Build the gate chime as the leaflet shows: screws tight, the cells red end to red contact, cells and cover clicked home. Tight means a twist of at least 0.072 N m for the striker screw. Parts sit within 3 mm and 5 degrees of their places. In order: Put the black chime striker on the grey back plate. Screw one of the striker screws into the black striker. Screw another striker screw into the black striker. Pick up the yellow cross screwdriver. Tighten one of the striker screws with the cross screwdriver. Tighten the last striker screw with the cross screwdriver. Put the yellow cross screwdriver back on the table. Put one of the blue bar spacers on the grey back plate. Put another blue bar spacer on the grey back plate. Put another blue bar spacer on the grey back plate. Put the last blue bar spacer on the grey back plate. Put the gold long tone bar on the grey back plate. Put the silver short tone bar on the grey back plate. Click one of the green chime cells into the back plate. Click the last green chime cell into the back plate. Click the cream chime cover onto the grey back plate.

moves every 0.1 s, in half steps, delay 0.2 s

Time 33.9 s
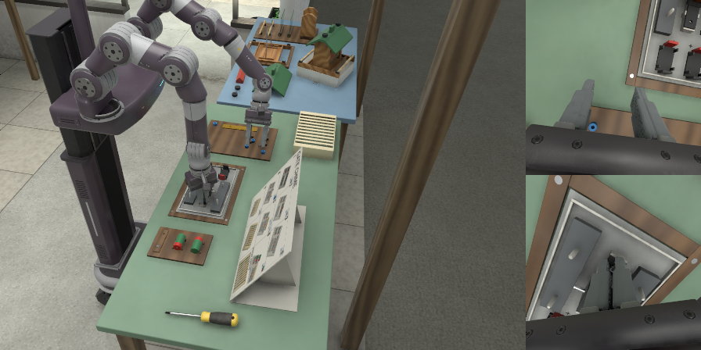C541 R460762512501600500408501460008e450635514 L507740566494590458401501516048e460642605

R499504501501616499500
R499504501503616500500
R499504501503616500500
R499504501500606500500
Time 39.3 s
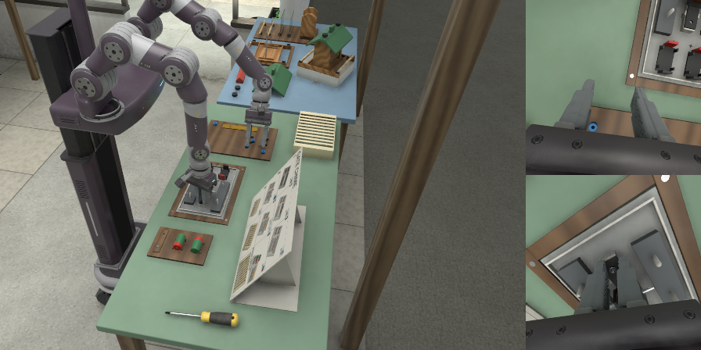C541 R460762512500600500409500541016e450636514 L507741566494590458401501516048e460642605

R497500500499380499500e503502497
R497498500500380500500e504502498
R500498500500384500500
R500500500499406499500e503500500
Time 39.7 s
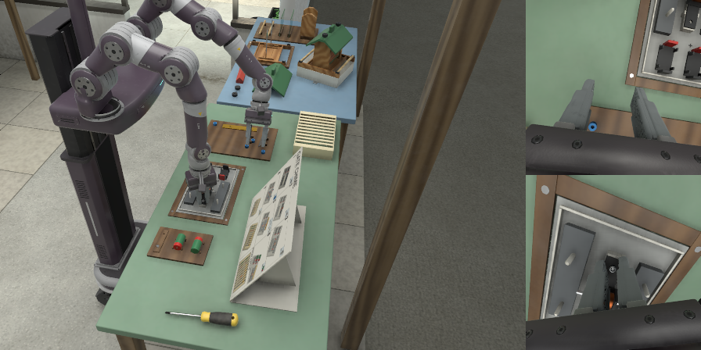C541 R460762512501600500411501454016e450636514 L506740566494590458401501516048e460642605

R497498500499428499500e499502501
R497498500499440499500e500502500
R497500500500440500500e504502498
R499500501500424500500e506502500
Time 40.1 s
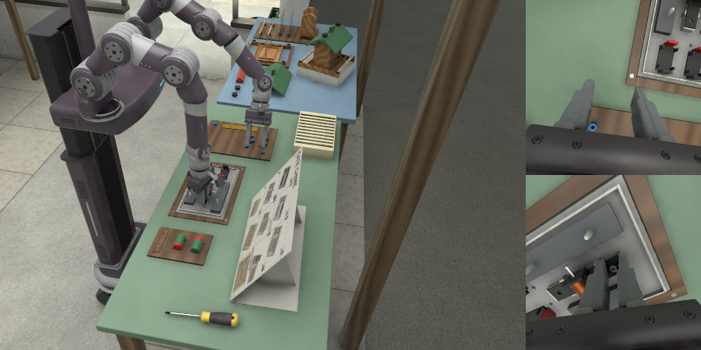C541 R460762512500600500458501409016e451636514 L507740566494590458401501516048e460642605

R499498501500408500500
R497498500499394499500
R496498502499386499500
R497498500497382500500
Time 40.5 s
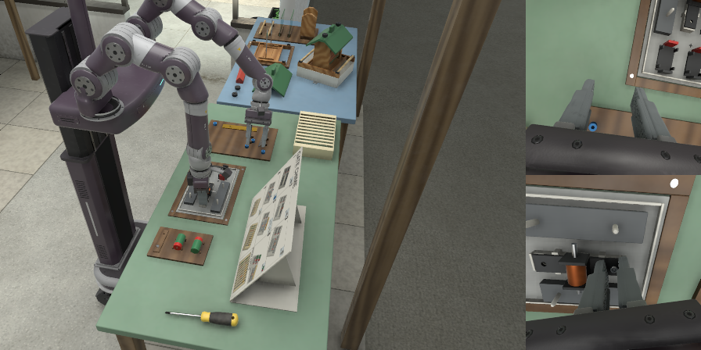C541 R460762512500600501517501401016e451636514 L507741566494591458401501516048e460642605

R497500500499380501500
R500500500500380500500
R497498500500380500500
R497498500499380499500
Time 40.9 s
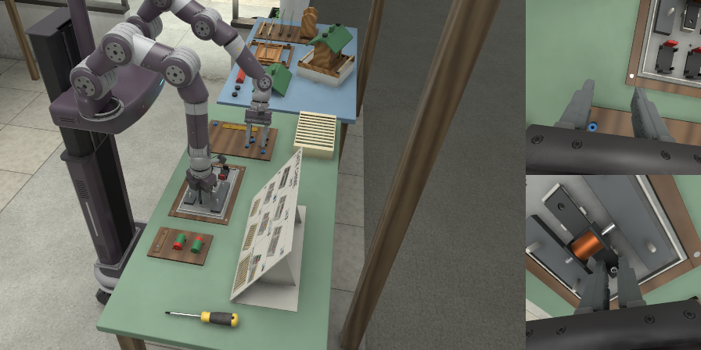C541 R460762512499600500587501451016e452636514 L507740566494590458401501516048e460642605

R496500502499380501500
R499500501499388501500
R499498501500402500500
R497498500500432500500
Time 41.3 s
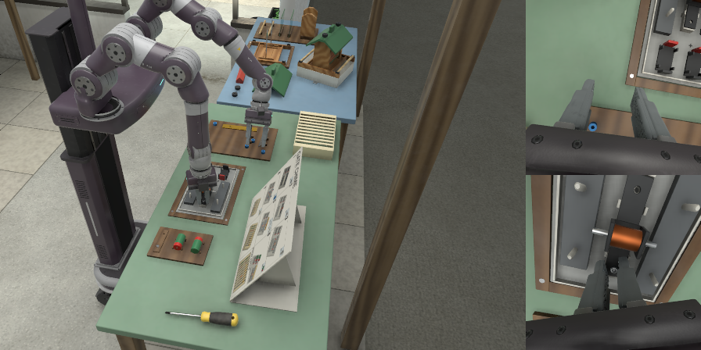C541 R460762512499600500593501537016e452636514 L507740566494591458401501516048e460642605

R497498500500470500500
hold
R497498500500500500500
hold
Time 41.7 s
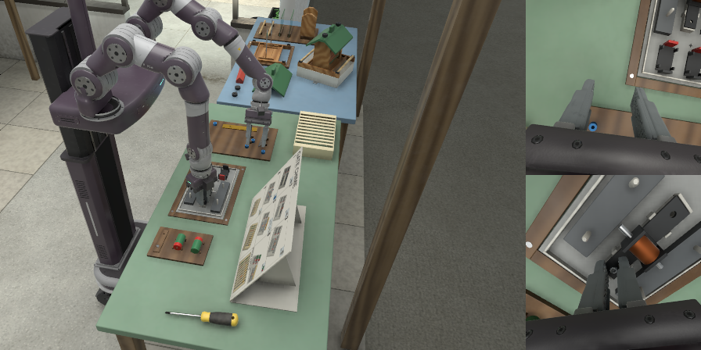C541 R460762512499600500571501570016e452636514 L507740566494591458401501516048e460642605

R499500501499500499484
hold
hold
hold
hold
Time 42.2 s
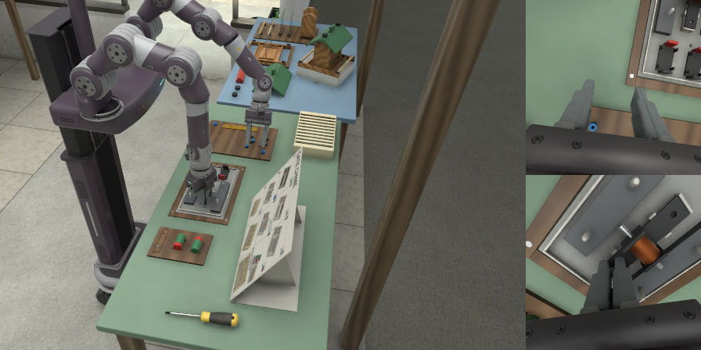C541 R460762512500600499571501571008e452636514 L507740566494591458401501516048e460642605

hold
R496498502500538500500
R496498502501578501500
R497498500503602500500
R499498501501614499500
R499498501500618500500
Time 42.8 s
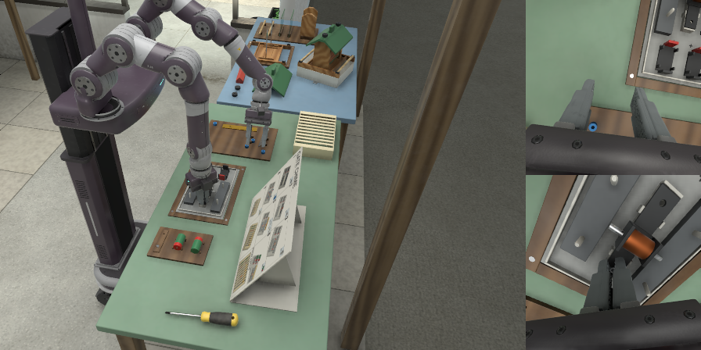C541 R460762512499600500587501549008e453636514 L507741566494590458401501516048e460642605

R499498501500620500500
R497498500501620499500
R497498500501620499500
R497498500500620500500
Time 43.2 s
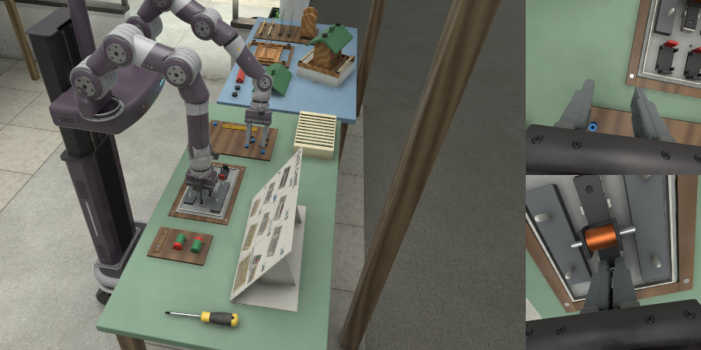C541 R460762512499600500594501465008e452636514 L507740566494591458401501516048e460642605

R499498501500620500500
R499500501500620500500
R499500501501620499500
R499500501501620499500
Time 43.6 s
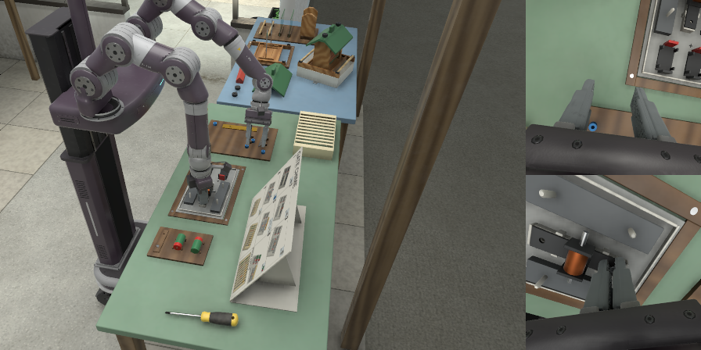C541 R460762512500600501531501405008e451636514 L507740566494591458401501516048e460642605

R499500501501620499500
R499500501501620499500
R499500501501620499500
R499500501503620500500
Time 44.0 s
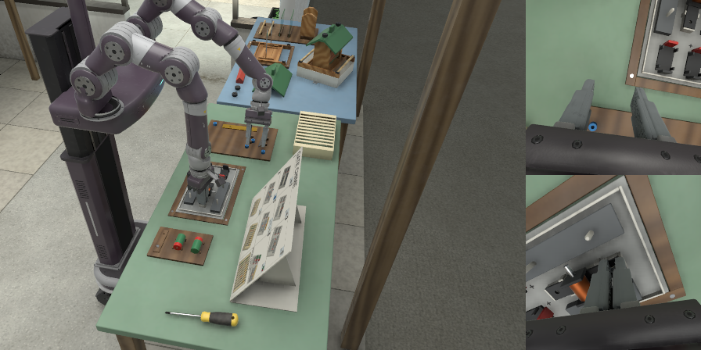C541 R460762512500600500445500416008e451636514 L507740566494590458401501516048e460642605

R499500501503620500500
R499500501501620499500
R499500501500620500500
R499500501500620500500
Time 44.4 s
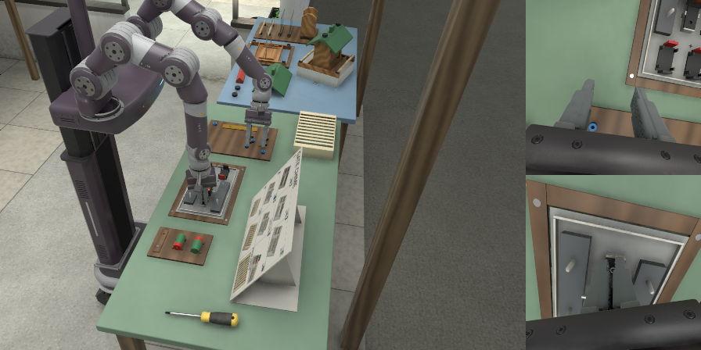C541 R460762512500600500400500490008e451636514 L507740566494590458401501516048e460642605

R499500501501620499500
R500500500501620499500
R499500499501620499500e487504502 Le500500500
R497500500501620499500
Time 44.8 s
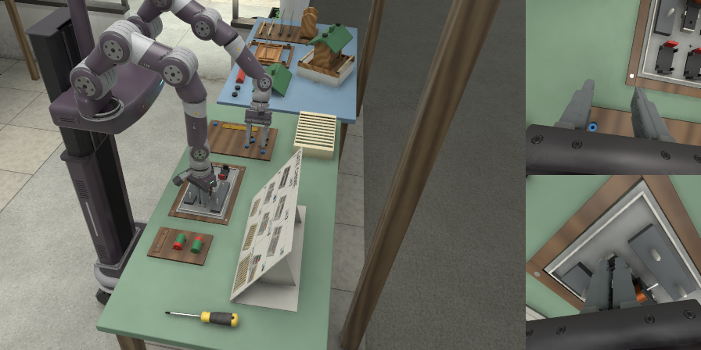C541 R460762512500600499430500571008e450636515 L507740566494591458401501516048e460642605

R497500500500620500500
R497500500500620500500
R497500500500620500500
R497500500500620500500
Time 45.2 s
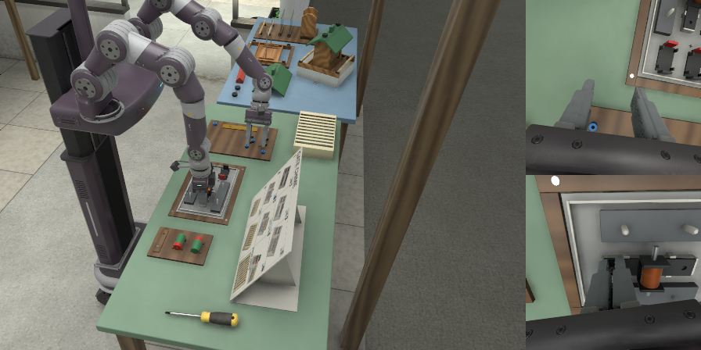C541 R460762512500600500512500599008e448636515 L507740566494590458401501516048e460642605

R497500500500620500500
R497500500500620500500
R497500500500622500500
R497500500500622500500
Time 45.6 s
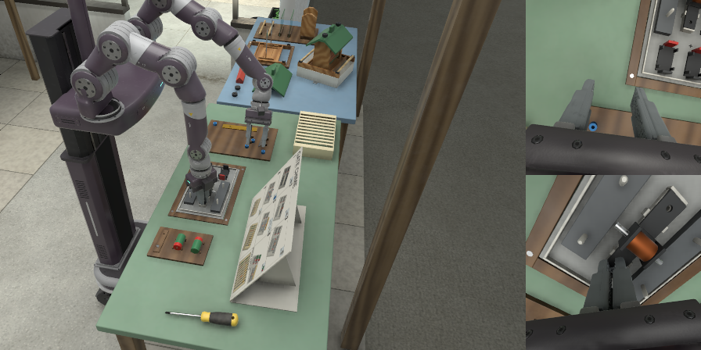C541 R460762512499600500584500554008e449636515 L507740566494590458401501516048e460642605

R497500500500620500500
R497500500501620499500
R497500500501620499500e493504499
R497502500501620499500e499502499
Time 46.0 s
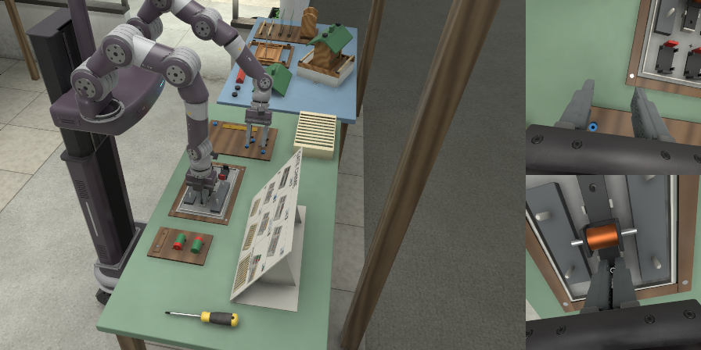C541 R460762512499600500595501467008e452636514 L507740566494590458401501516048e460642605

R497502500503620500500e501502499
R497502500503620500500e499502499
R499502501501620499500e499504501
R499502501501620499500e499504501
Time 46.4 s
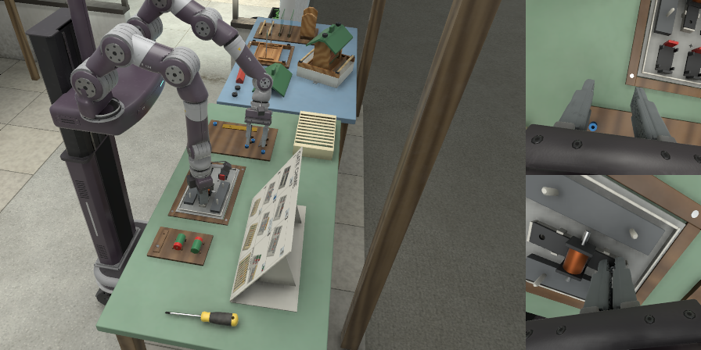C541 R460762512500600501534501406008e451636514 L507741566494590458401501516048e460642605

R499502501501620499500
R499502501501620499500
R499502501503620500500
R499502501503620500500
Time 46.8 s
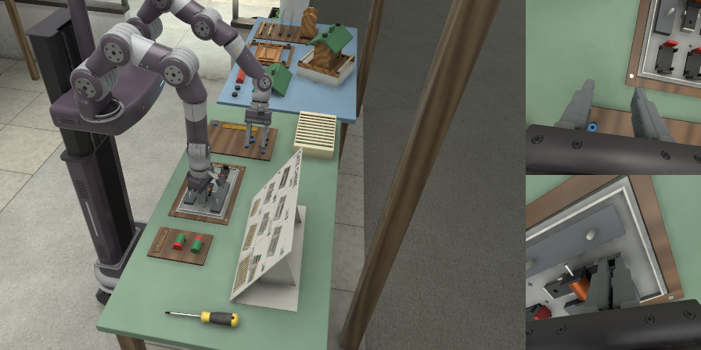C541 R460762512501600500448501415008e451636514 L506740566494590458401501516048e460642605

R499502501500620500500
R499502501500620500500
R499502501501620499500
R499502501501620499500
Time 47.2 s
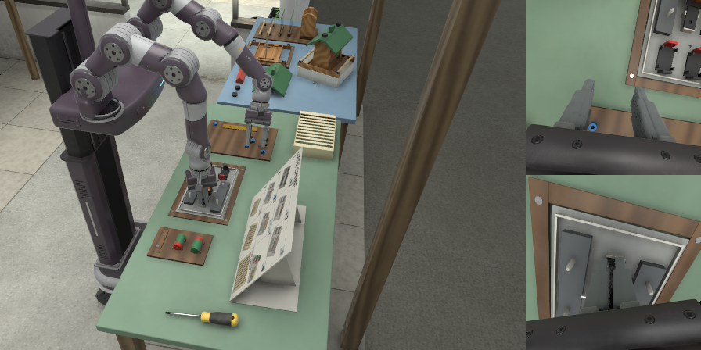C541 R460762512500600500401500487008e450636514 L507740566494590458401501516048e460642605

R499504501501618499500
R499504501501608499500
R499504501501590499500
R500504500501554499500
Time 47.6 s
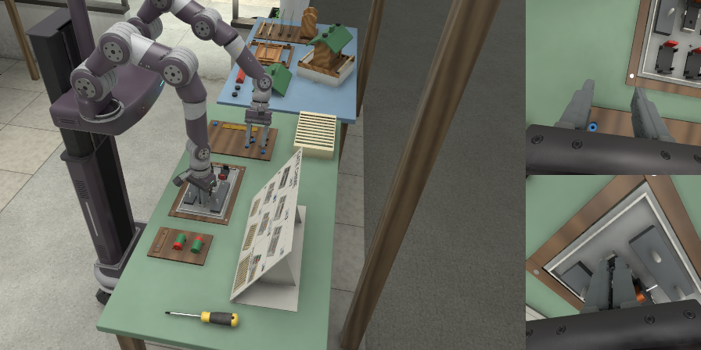C541 R460762512500600499427501569008e450636515 L507740566494590458401501516048e460642605

hold
R500504500500502500500
hold
hold
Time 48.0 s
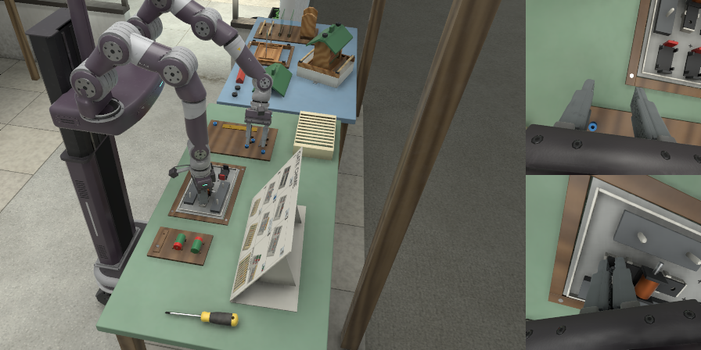C541 R460762512500600499464501593008e450636515 L507740566494590458401501516048e461642605

R500502500500498500510
R500502500500498500508
hold
hold
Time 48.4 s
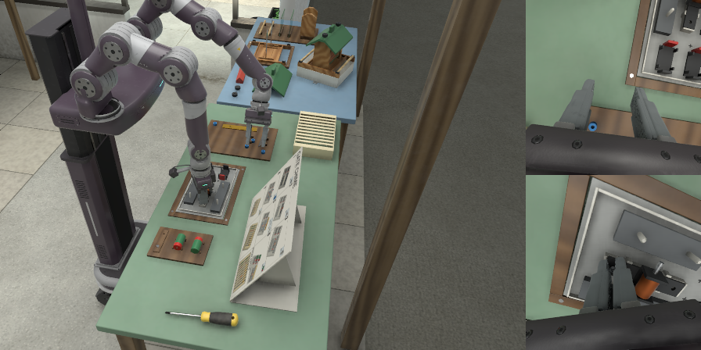C541 R460762512500600499464501593018e450636515 L507740566494590458401501516048e461642605

hold
hold
hold
R499500501500498500508
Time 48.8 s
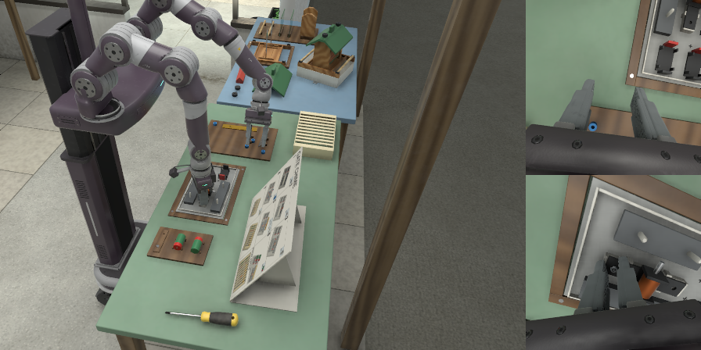C541 R460762512500600499464500593016e450636515 L507740566494590458401501516048e460642605

R499492501
R497476500500496500500
R497460494499488499500
R486450479499460499500
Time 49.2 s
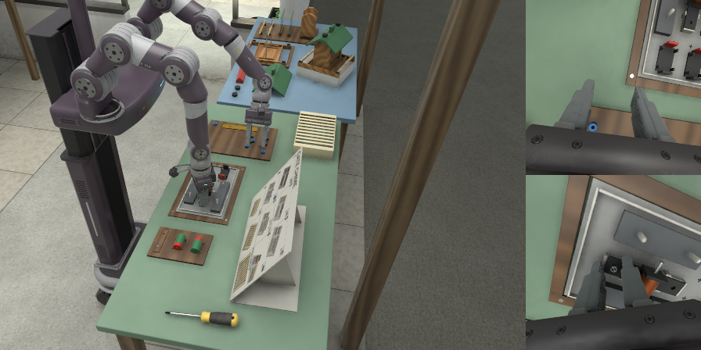C541 R460761512499600500464500593024e451635515 L507741566494591458401501516048e460642605

R474448463500430500500
R471460455500408500500
R469478453500396500500
R469490453499392501500
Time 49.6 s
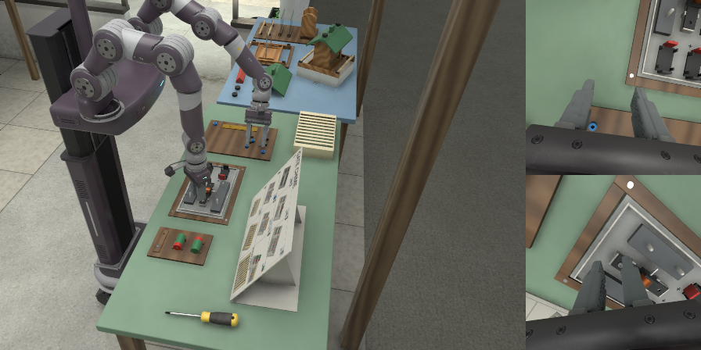C541 R457751507501600500433501575024e448626511 L506740567494590458401501516048e460642605

R469494453499394501500
R471496455497394500500
R469498453499394499500
R469500453499394499500
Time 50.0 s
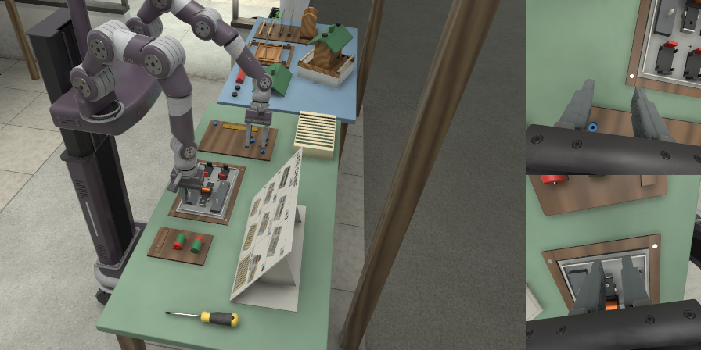C541 R451749497500600501400500505024e443623501 L507740566493590458401501516048e460642605

R469500453499394501500
R471500455497394500500
R470502456497394500500
R470502456497394500500
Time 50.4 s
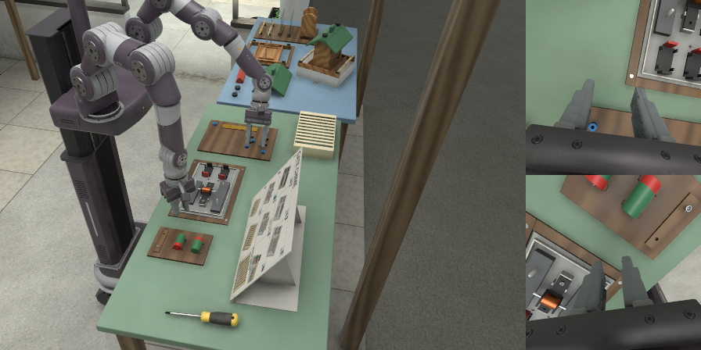C541 R445749487500600502426501433024e438623492 L506740566494590458401501516048e460642605

R469502453497394500500
R468504455499394501500
R469504453499396501500
R466504451497404500500
